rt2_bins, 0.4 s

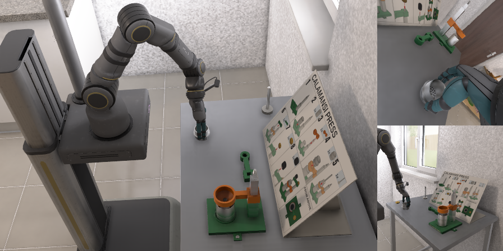R 365 17 856, 0 0 -100, 0 -100 0, 59, tips 13 3 105, 18 75 105, 3 75 105. Base. Camera 383 -985 1896, -4 70 -71, 100 -1 -8

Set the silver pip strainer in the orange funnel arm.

0 128 128 128 128 128 128 108 128 133 128 128 122 128 128 122 128 128 128 128
